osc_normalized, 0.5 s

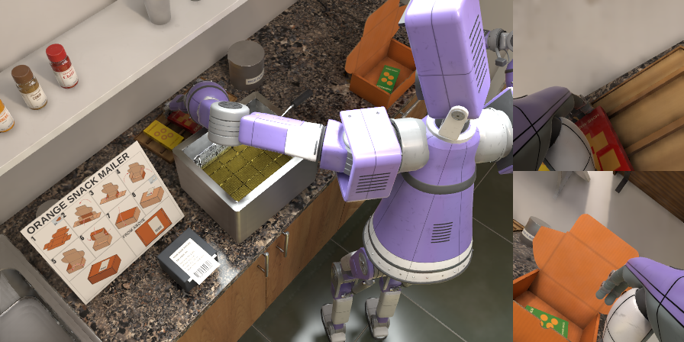R 473 -242 1111, 29 28 -91, 65 64 41, 73, tips 15 3 125, 21 91 125, 4 91 125, -13 91 122. L 461 593 938, -2 -2 -100, -66 -75 3, 96, tips 17 22 117, 21 -113 120, 4 -113 122, -13 -112 118. Base. Camera -628 505 2234, 55 -7 -83, -13 -99 -1

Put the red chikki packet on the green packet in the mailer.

[0.000, 0.000, 0.000, 0.000, 0.000, 0.000, -0.51, 0.000, 0.000, 0.000, 0.000, 0.000, 0.000, 0.000, 0.000, 0.000, 0.000, 0.000, 0.000, 0.017, -0.052, 0.181, 0.000, 0.000, -0.013, -1.00, 0.000, 0.000, 0.000, 0.000, 0.000, 0.000, 0.000, 0.000, 0.000, 0.000, 0.000, 0.000, 0.000, 0.000, 0.000]
